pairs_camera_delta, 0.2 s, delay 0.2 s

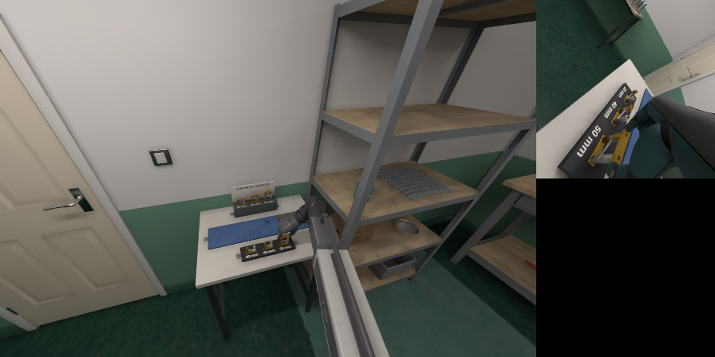R 81 281 875, -8 67 73, -96 15 -23, 25, tips 15 16 122, 15 78 123, 7 32 71, -8 28 65, -16 31 57. Base. Camera 783, 0 -85 -53

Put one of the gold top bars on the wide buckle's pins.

position x=+0 y=+0 z=+0 grip=+2 thumb thumb_x=+0 thumb_y=-1 thumb_z=+0 index index_x=+0 index_y=+1 index_z=+0 middle middle_x=+0 middle_y=+0 middle_z=+0 little little_x=+0 little_y=+1 little_z=+0
